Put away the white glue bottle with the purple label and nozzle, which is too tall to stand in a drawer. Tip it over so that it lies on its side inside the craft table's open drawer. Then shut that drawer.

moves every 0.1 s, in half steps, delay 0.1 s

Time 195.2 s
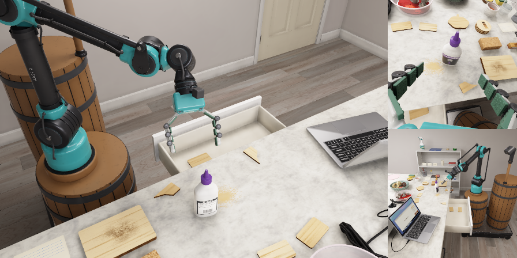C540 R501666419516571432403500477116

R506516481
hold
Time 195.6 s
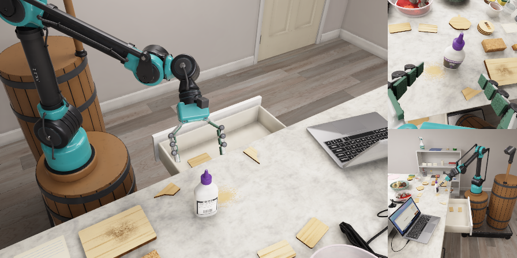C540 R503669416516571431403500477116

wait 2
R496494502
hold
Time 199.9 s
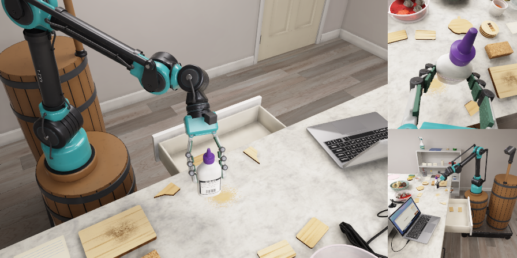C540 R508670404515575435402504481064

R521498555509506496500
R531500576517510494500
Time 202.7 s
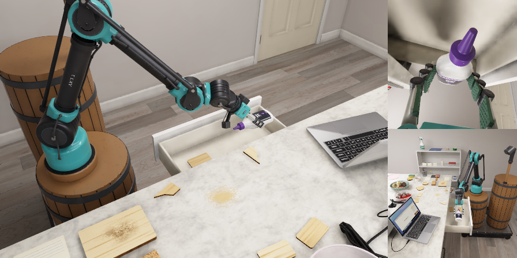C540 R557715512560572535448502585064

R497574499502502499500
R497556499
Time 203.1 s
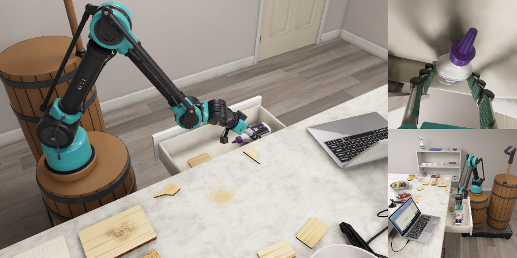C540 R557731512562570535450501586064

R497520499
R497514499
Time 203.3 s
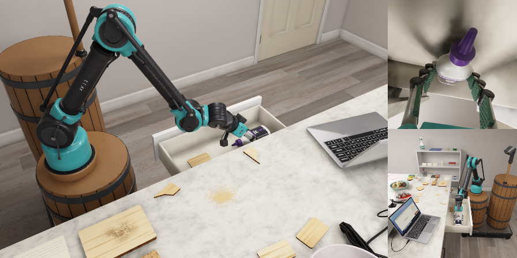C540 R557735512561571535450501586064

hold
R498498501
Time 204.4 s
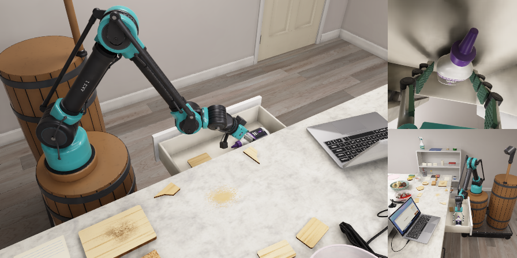C540 R557736512561571535450501586088

hold
R497496499
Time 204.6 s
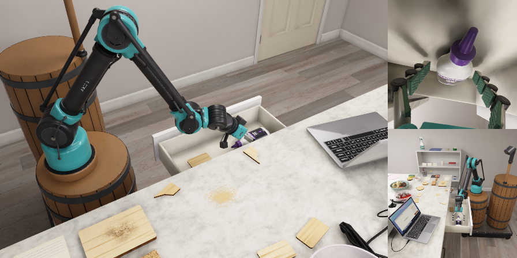C540 R557736512561571535450501586095

R495484498
R494468496
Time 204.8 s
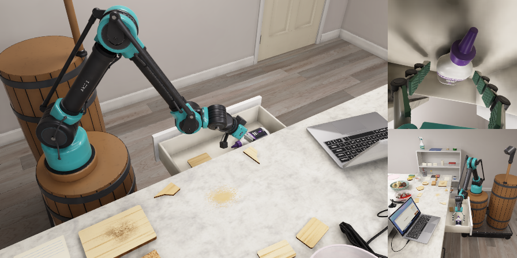C540 R557735512561571535450501586095

R488444495498500501500
R482424491494498501489
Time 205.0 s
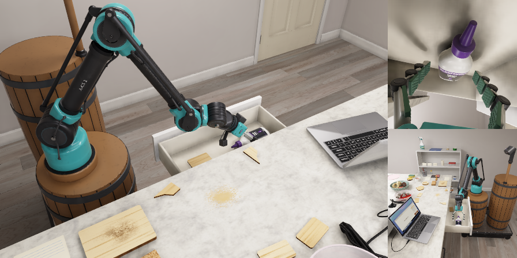C540 R556730511561571535450501586095

R479416490482494504500
R480416492472492507463
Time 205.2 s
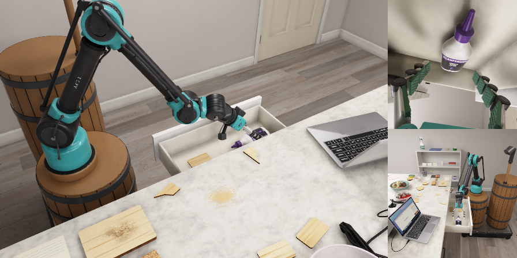C540 R554723510560573533448503586095

R479422502468490507500
R473428513467490505460
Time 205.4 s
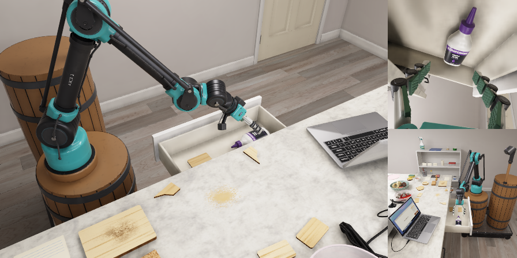C540 R551712510555580524444514582089

R471438528467490505460
R467448541466490508460
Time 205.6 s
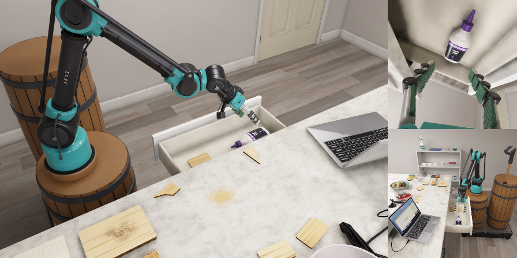C540 R548705512552584516440522577064

R466460553466490508460
R466472562468490507460
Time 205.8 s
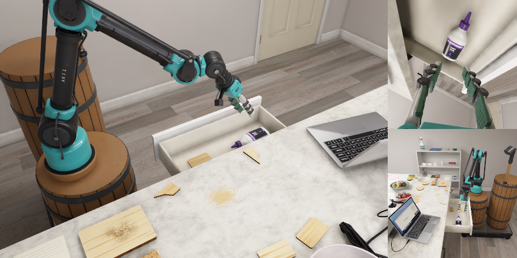C540 R545701518549587507436530571035

R468482565468490507465
R468490565466490508500
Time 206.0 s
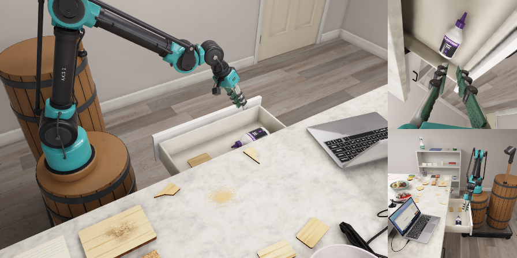C540 R542699524546589500434535566014

R467496568466490508500
R468498570467490510500
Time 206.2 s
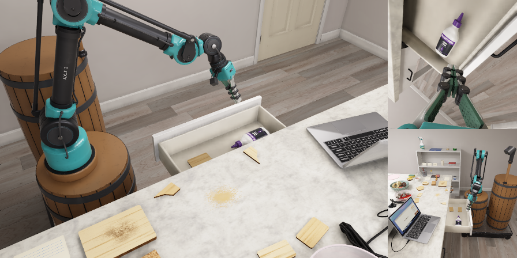C540 R538699533543589487429542556000

R470498569467490510500
R470502566469490509500
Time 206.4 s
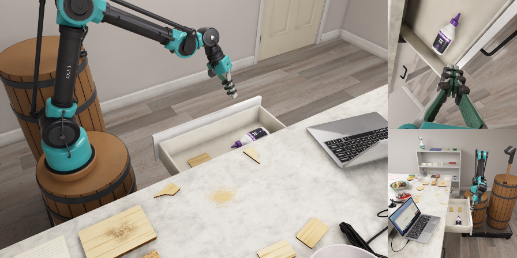C540 R535699539541589480426545550000

R471512564469490509500
R473526558466490508500
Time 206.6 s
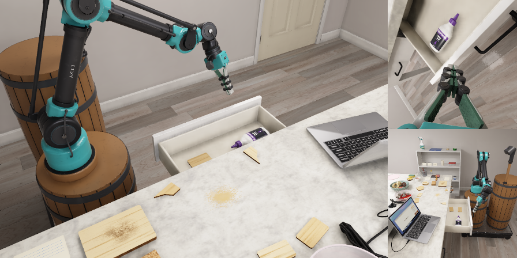C540 R532699546539587470423549541000

R479546544466490508500
R488560526467490510500
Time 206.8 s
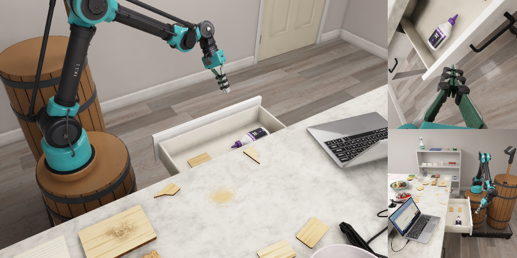C540 R529705553538583458420552529000

R498568505467492510500
R503570492469492509500
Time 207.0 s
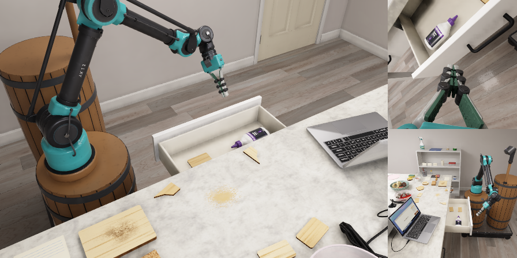C540 R529713554537578449417552519000

R506572486473492509500
R504572487479494506500
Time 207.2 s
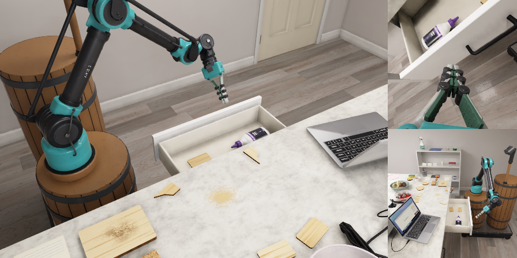C540 R530721552536573442415551511000

R504556491
R502532495
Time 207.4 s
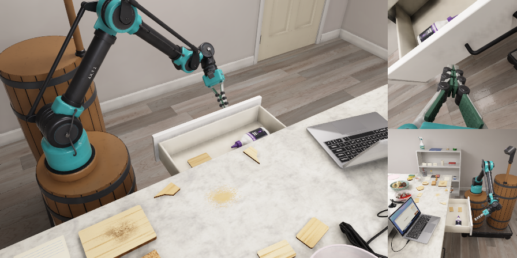C540 R531728551536571439414550508000

R500514496500500500500
hold
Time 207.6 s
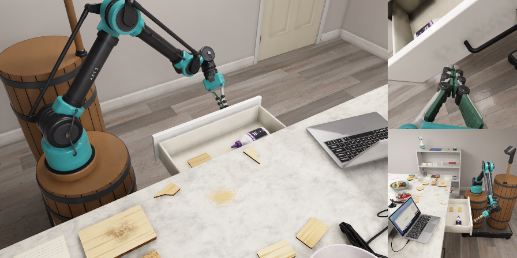C540 R531730551536570439414550507000

hold
R498496501
R499496498
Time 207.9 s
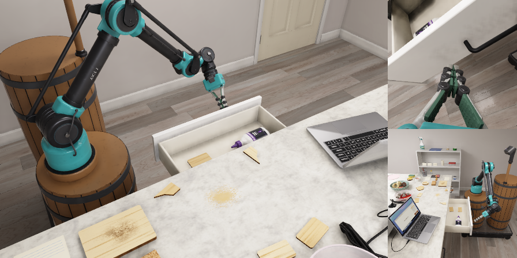C540 R531730551536570439414550507000

R504498489
R508498480
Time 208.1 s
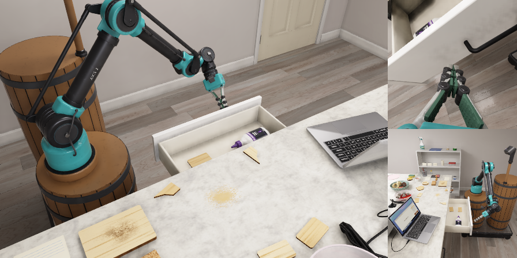C540 R531730550536571439414550507000

R513498471
R516498465
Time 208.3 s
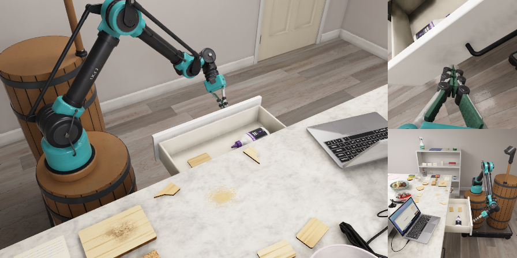C540 R532731548536571439414550507000

R519498462
R522496460
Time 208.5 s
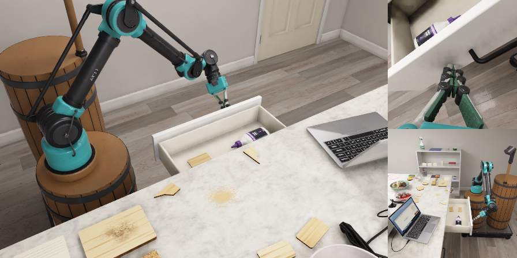C540 R535731543536571439414550508000

R530496445
R537496435
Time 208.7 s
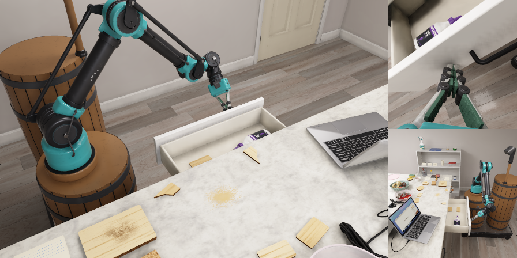C540 R538731538536571439414550508000

R543498425
R546498421
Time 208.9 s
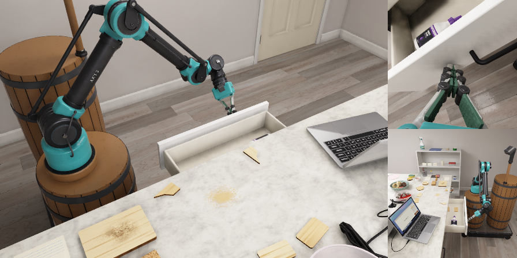C540 R542731532536571439414550508000

R547498419
R547496419
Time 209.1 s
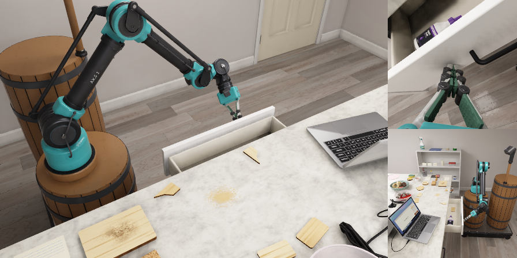C540 R548731521536571439414550508000

R546496421
R546496421
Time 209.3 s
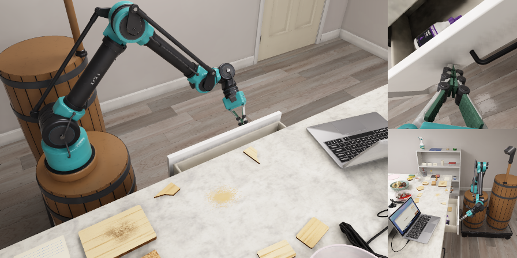C540 R553731512536571439414550508000

R546496421
R544496422
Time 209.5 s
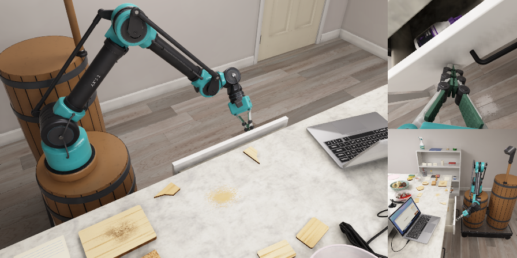C540 R558731503536571439414550508000

R538496429
R534496438
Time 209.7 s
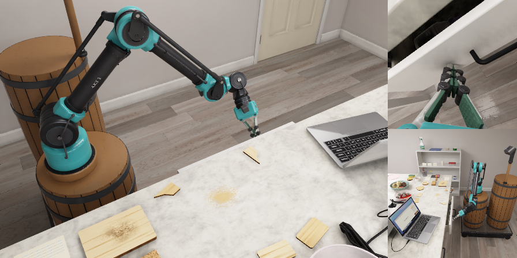C540 R563731495536571439414550508000

R527496451
R522498460
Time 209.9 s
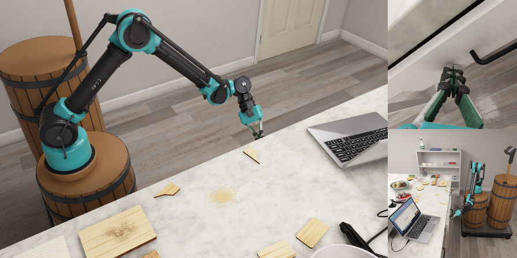C540 R566731491536571439414550508000

R516498470
R513496476
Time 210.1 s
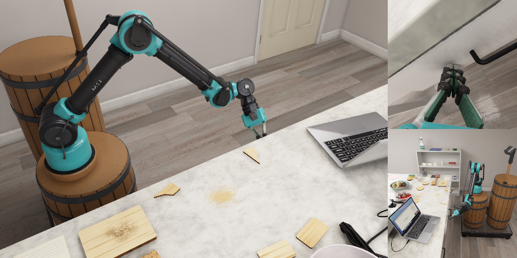C540 R568731487536571439414550508000

R509496482
R508496485
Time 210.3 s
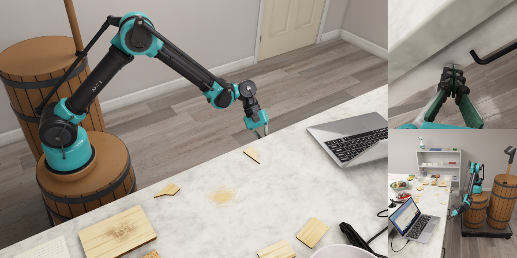C540 R570731484536571439414550508000

R504496491
hold
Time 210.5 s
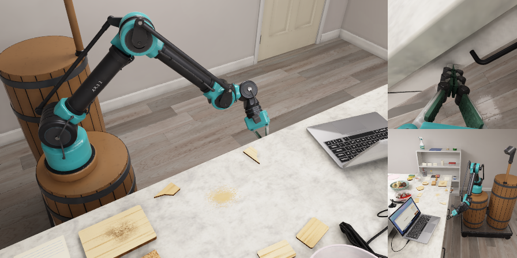C540 R570731484536571439414550508000

hold
R496496502498500501510
R487492515498500501540
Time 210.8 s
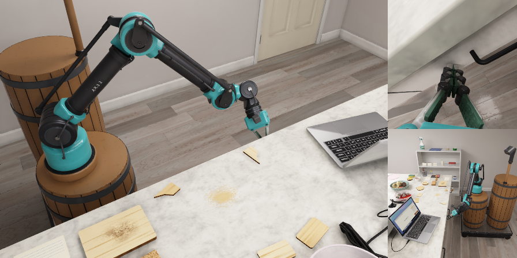C540 R570731484536571439414550508000

R475486539499500498540
R463478561499498498540
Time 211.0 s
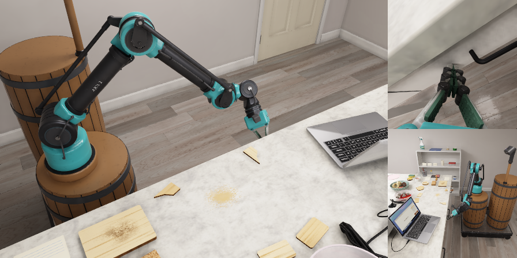C540 R569730485535571439413550508000

R457466571500500500540
R455456572500500500540
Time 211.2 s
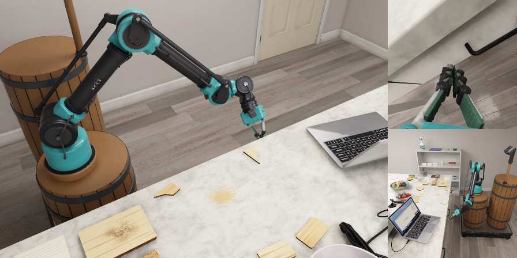C540 R565728491536571439414550507006

R459450565500500500540
R465452555500500500540
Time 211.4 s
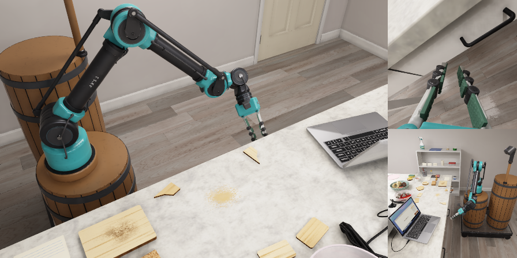C540 R559722501536571439414550507040

R477464538500500500540
R487476522500500500540
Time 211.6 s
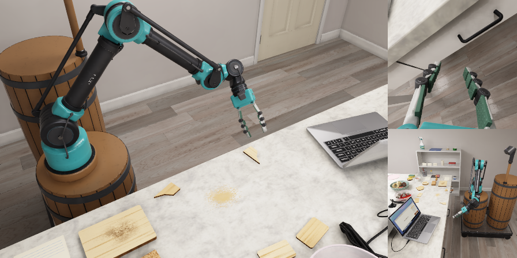C540 R556717507536571439414550507068

R493486508500500500540
R496494502
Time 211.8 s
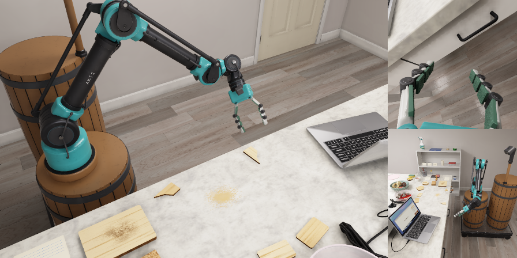C540 R555716508536571439414550507089

hold
hold
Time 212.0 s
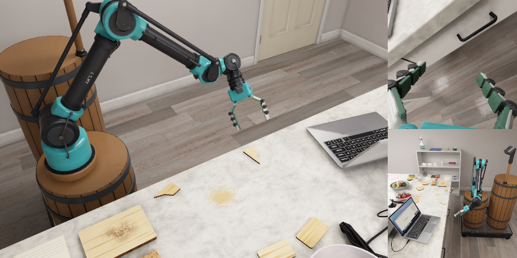C540 R555716509536571439414550507115

hold
hold
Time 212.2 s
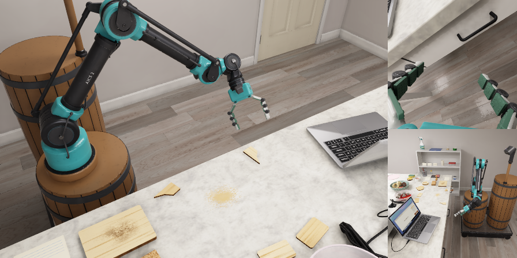C540 R555716509536571439414550507115

hold
hold
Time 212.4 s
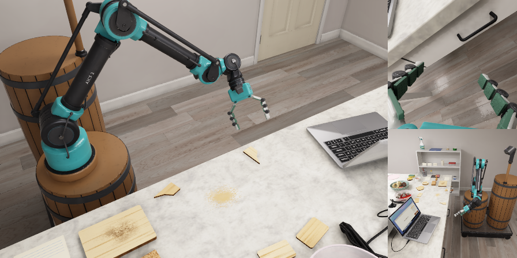C540 R555716509536571439414550507115

hold
hold
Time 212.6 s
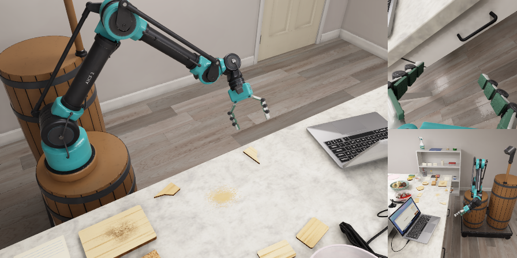C540 R555716509536571439414550507115

hold
